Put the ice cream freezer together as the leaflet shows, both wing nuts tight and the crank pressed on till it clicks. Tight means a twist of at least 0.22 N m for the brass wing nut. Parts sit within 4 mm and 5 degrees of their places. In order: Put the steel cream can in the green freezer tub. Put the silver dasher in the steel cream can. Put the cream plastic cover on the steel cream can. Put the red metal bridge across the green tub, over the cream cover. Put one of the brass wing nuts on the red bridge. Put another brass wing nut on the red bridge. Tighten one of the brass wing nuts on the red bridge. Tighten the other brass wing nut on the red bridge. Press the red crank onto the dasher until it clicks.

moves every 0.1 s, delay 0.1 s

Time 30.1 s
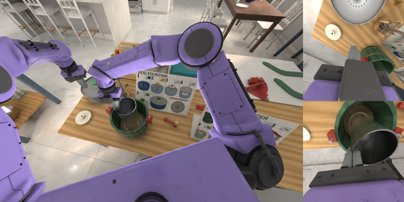C557 R452624315502598482600497494006e527538311 L400618350500600500596500527000e424529277 E484558

R501551500e487527506
R501537500e490521504
R500524500e493514502
R500515500e496509501
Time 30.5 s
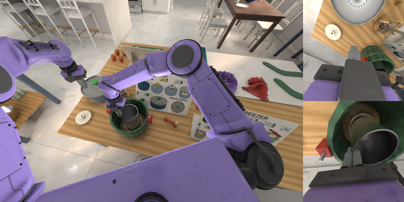C558 R452644315502598482600496494006e523548314 L400618350500600500596500527000e424529277 E484558

R501513499e496507500
R501511499
R501509500
R501505500
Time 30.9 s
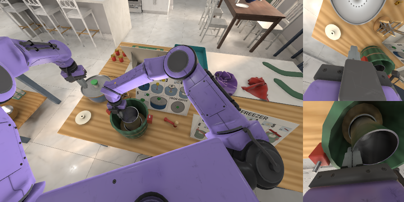C557 R452650315502598482600496494006e522551315 L400618350500600500596500527000e424529277 E484558

hold
hold
hold
hold
R500501499500500500522
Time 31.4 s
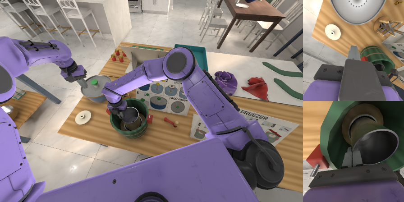C557 R452651315503598482600496494006e521552315 L400618350500600500596500527000e424529277 E484558

hold
R500500500
hold
R500496500
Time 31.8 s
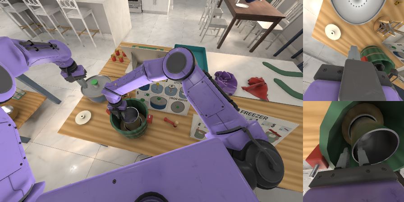C557 R452651315502598482600496494028e521552315 L400618350500600500596500527000e423529277 E484558

R500489500
R501476500 L504499502501501500514
R501460500 L510498506501502500509
R509452503501500500500 L522496515502504500527
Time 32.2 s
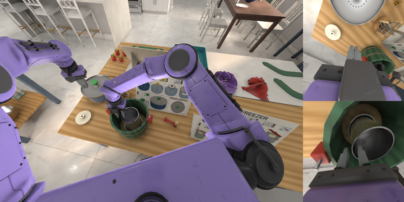C557 R452646315503598482600496494028e522550315 L401618350500600500596500527014e424529277 E484558

R523453509502500500500 L535495524503506501500
R537461516503500500500 L547495532505508501531
R547469521504500500500e544468499 L554496536505510501500
R552475524504500500500e547472497 L555496538506510501500
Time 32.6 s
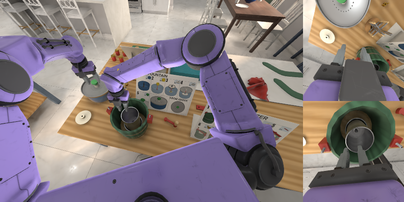C557 R461630319502599485600497493028e532539314 L414616360500600505598500519048e429531280 E484558

R554479524504500500500e548476496 L554499538506510501500
R554481524504500500500e549481495 L551502536506509500500
R555483524504500500500e549483493 L546507532505509500500
R556484525504500500500e548487490 L535511524504507501500
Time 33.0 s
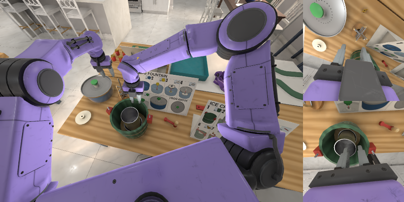C557 R480622328501600491600499493028e549529313 L433616373500599511600500506048e436539285 E484558

R556485524504500500500e547489488 L522514515e505520508
R556487524504500500500 L510511508502502500500
R556489524504500499500
R553493524504500499500
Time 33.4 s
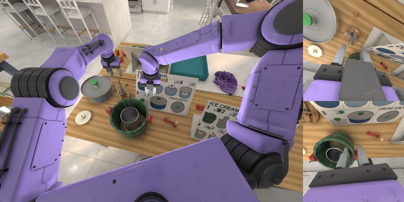C557 R500616337499600496600500493028e567525309 L440620378499599514600500501048e439547289 E484558

R549499522503500499500
R539505517502500500500 L500500500
R525510511
R512509505
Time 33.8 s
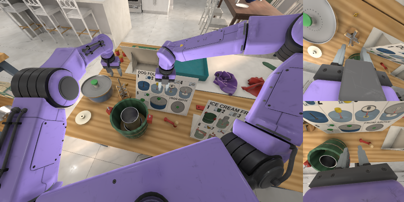C557 R516616344499600500600501493028e581526305 L440620379500599514600500501048e439547289 E484558

R504506502
R501502500
hold
hold
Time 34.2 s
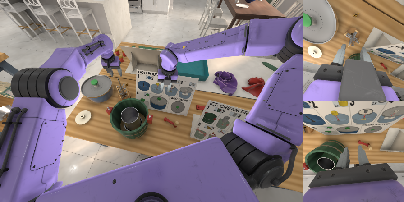C557 R519618345500600500600500493028e583527305 L441620379500599514600500501048e439547289 E484558

hold
hold
hold
hold
hold
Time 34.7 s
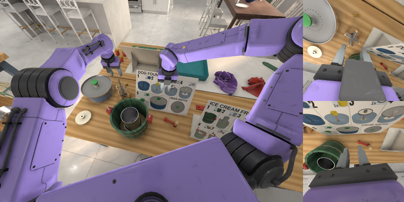C557 R518618345500600500600500493028e583527305 L441620379500599514600500501048e439547289 E484558

R499499501
hold
hold
hold
L499511500500500500493
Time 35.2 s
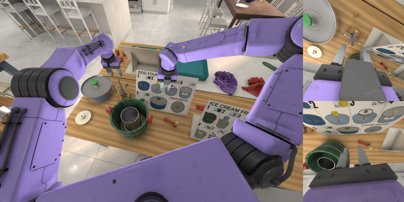C557 R518618345500600500600500493028e583527305 L441620379500599514600500501048e439547289 E484558

L498523500
L498531500
L498530500
L499528500
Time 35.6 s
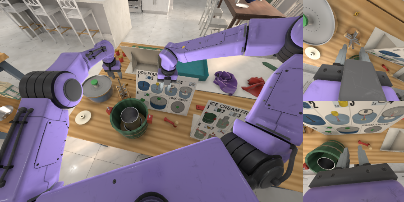C557 R518618345500600500600500493028e583527305 L440628379500599514600500501041e439550290 E484558

L499527499
L500522500500499500500
L500517500
L500509500
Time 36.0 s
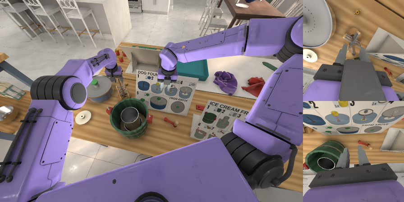C557 R518618345500600500600500493028e583527305 L440638379500599514600500502041e439555291 E484558

L500504500
hold
L500500500500500500460
hold
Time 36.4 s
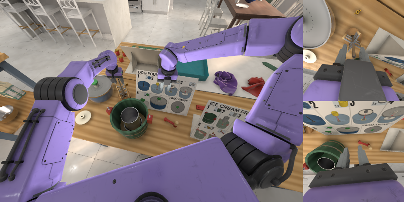C557 R518618345500600500600500493028e583527305 L440639379500599514600500502041e439557292 E484558

hold
hold
L500500499
hold
hold
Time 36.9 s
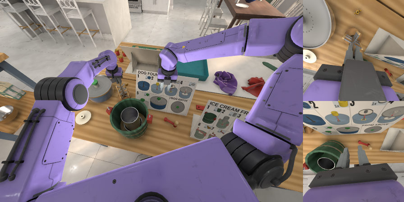C557 R518618345500600500600500493028e583527305 L440639379500599514600500502009e439557292 E484558

hold
L500492500
L500481500500501500500
L500463500499507501500
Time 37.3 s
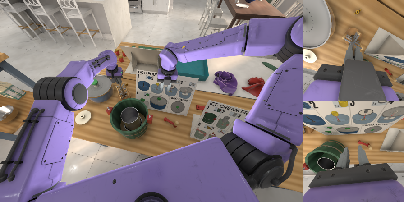C557 R518618345500600500600500493028e583527305 L440638378500599514600500502009e439557291 E484558

R500500499 L501448500499513501500
L501437498499520501500
L502433496499524500500
L504434490498526500500
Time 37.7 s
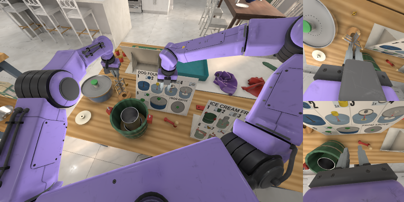C557 R518618345500600500600500493028e583527305 L440620378501599512599501484009e438549289 E484558

L507436483498527500500
L512441473499527500500
L515446463499527500500
L519456453499527500500
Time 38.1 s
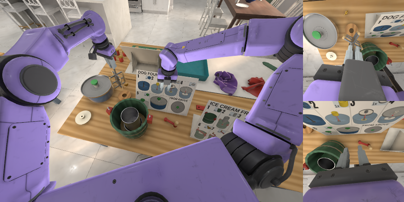C558 R518618345500600500600500493028e583527305 L443597371505599510588501452009e436537284 E484558

L522466446499528499500
L524478441499528499500
L525486438499528499500
L525493436499527499500
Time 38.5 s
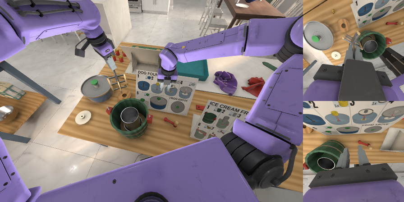C557 R518618345500600500600500493028e583527305 L451586352508599507567500425009e434518269 E484558

L526499436500528499500
L525506437500528499500
L524513439500527498500
L520523449499524498500
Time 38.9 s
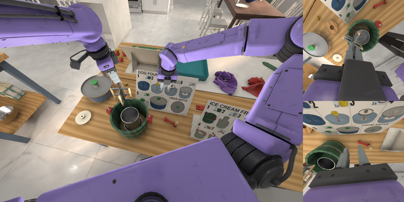C557 R518618345500600500600500493028e583527305 L460587330511599505537500407009e430507252 E484558

L515530461500520498500
L509528478500512499500
L504521490
L501511497499501500500
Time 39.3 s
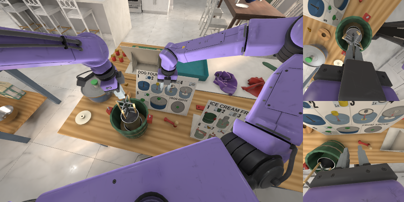C557 R518618345500600500600500493028e583527305 L465596317514599503516500401009e426506247 E484558

hold
hold
hold
hold
hold
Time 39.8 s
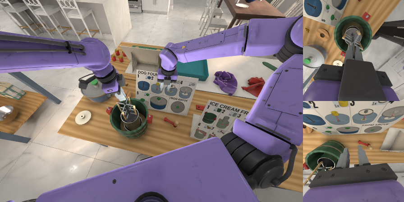C557 R518618345500600500600500493028e583527305 L465598316514599502516499401009e425506248 E484558

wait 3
L500507499
L500514498501501500500
L500520498
L499521499
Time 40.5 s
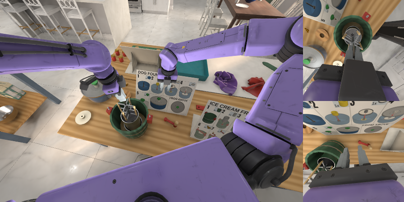C557 R518618345500600500600500493028e583527305 L465601316514599502516500401009e426506249 E484558

L500524499
L500528499
L500538499
L499547499
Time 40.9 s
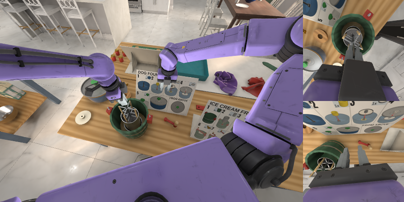C557 R518618345500600500600500493028e583527305 L465609316514599502515500401009e426508253 E484558

L499551500
L500549500
L500537499
L500524499
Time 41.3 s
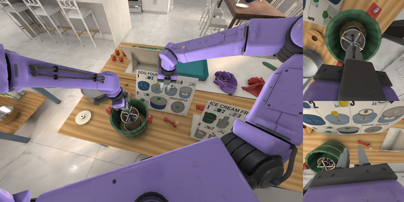C557 R518618345500600500600500493028e583527305 L465627316514599502515500401009e429514262 E484558

L500515499
L500511499
hold
L499502500
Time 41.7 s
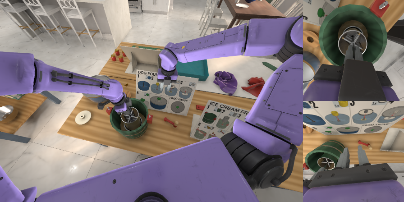C557 R518618345500600500600500493028e583527305 L465635316514599502515500401009e430517267 E484558

hold
hold
hold
R508502500500500500503 L500501500500500501522
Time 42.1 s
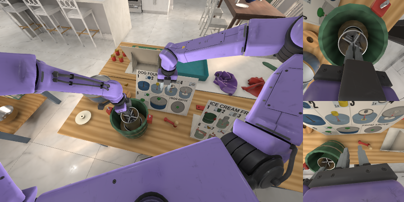C557 R518618345500600500600500493028e583527305 L465636316514599502515500401009e430517267 E484558

R517505500500501500511 L500499500
R534510499 L501492500
R548515498500502500509e531506484 L500483500500500500503
R558517498500503499500 L494470501
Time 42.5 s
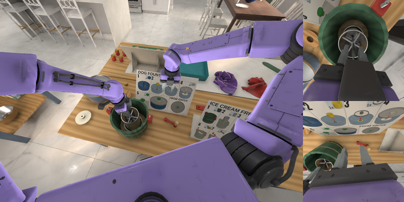C557 R524620345500600500600500492039e587528303 L465635316513599502515500401031e431517267 E484558

R562518498500503499509 L483463502500500501508e487485477
R562519498500503499500 L464474504e481490481
R563520497500503499509 L448492507499500502507
R562520498500503499500 L438509509499500502500
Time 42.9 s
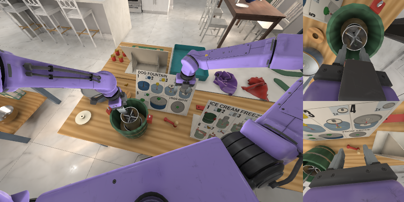C557 R545626345500600500599501489057e601532296 L459624317513599503515501401042e426512260 E484558

R562520498500503499506e525509473 L436515510499500503507
R562521498500503499500e502485480 L436519509499500503500
R564520498500503499500e484470488 L437520508500500503507
R565518499500503499500e479470495 L436521508500500503500
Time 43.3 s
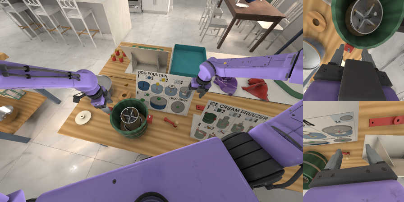C557 R568634344499600500599501486072e610535286 L437628320510599501515500401056e415516260 E484558

R564517499500503499500e489485497 L436522508500500503500
R563518499500503499500e498497499 L436522509500500504500
R563521498500503499500e501503503 L438522510
R563524498500503499500e500506508 L438522509500499504500
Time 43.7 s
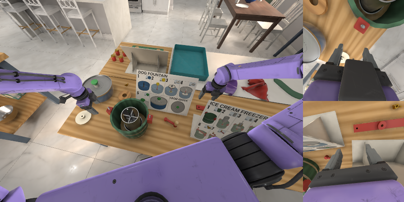C557 R592641343499600500598501482072e606528284 L414636323508600501515500401063e406522262 E484558

R561526498501503499500e500510513 L438523509
R557530499501503499500e503517516 L438525509500500503500
R553534499501503499500e510525514 L439528509500500503500
R544538499500503499500 L443533508500500504500
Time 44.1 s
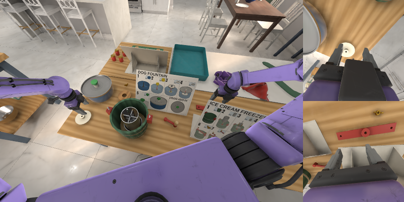C557 R613650343500600500598501478072e607532288 L391644326505600500515500401063e396532265 E484558

R533539499 L448537508500500504500
R519533499 L458540506
R508523500 L468540505500500502500
R501511500 L481533503
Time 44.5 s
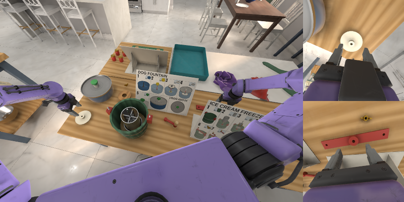C557 R627664342500600500597500476072e612543291 L372656329501600499515499401063e389546268 E484558

R499504500 L491524502
L498512501
L500504501501500501500
L501500500
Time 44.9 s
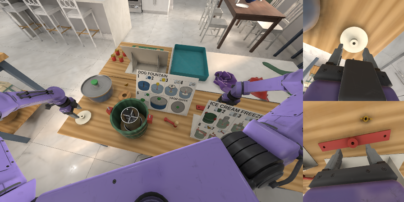C557 R628667342500600500597500476072e613546292 L368666330500600499515499401063e389555271 E484558

hold
hold
hold
hold
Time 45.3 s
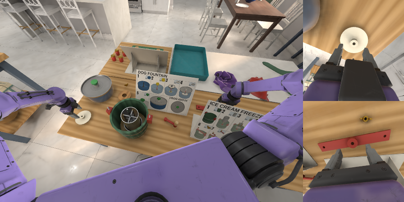C557 R627667342500600500597500476072e613546292 L367666330500600500515500401063e389555271 E484558

hold
R499513502500500500492 L498513499500500500493
R498525504 L496525497500501500500
R498534504499500501500 L496534497
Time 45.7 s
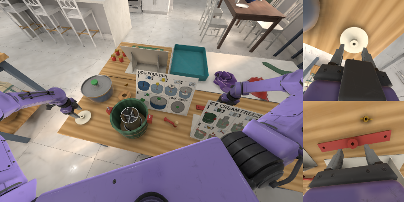C557 R627669343500600500597500476064e613547293 L367669330500600500515500401056e389556272 E484558

R499532504 L498532499
R500527502 L500526500501500500500
R500519500 L500518500
R500510500 L500510499
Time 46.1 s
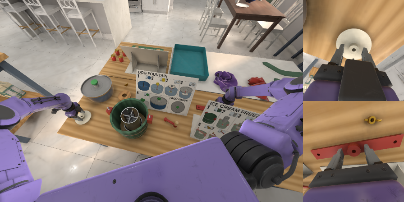C558 R627680344500600499597500476064e615557294 L366680329500600500515500401056e389565273 E484558

hold
hold
R500500500501500500460 L500500500500500500460
R500500500501500500460 L500499500500500500460
